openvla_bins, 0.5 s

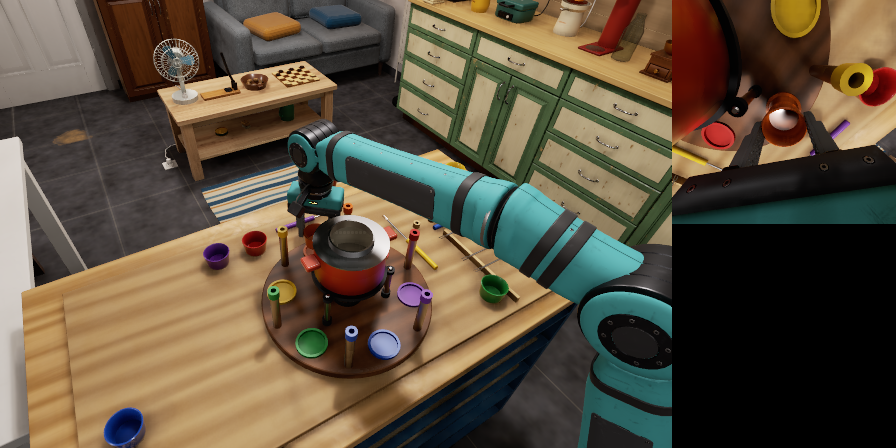R -44 20 909, -3 74 68, -98 -15 12, 55. Camera 726, 3 -73 -68

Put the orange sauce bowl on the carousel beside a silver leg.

128 132 132 128 128 128 104
